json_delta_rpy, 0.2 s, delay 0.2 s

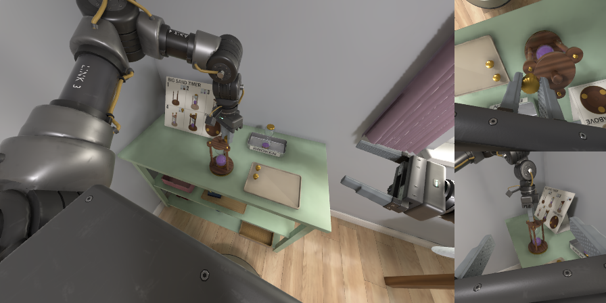R 427 -134 1184, 25 97 -7, 97 -24 8, 110. L 509 224 1038, 0 0 -100, 41 91 0, 24. Camera 121 34 1450, 59 29 -75, 44 -90 0

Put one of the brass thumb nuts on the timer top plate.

{"left": {"position": {"x": -0.3, "y": 0.9, "z": -13.2}, "rotation": {"roll": 0.0, "pitch": 0.0, "yaw": 0.1}, "grip": 0.20}}
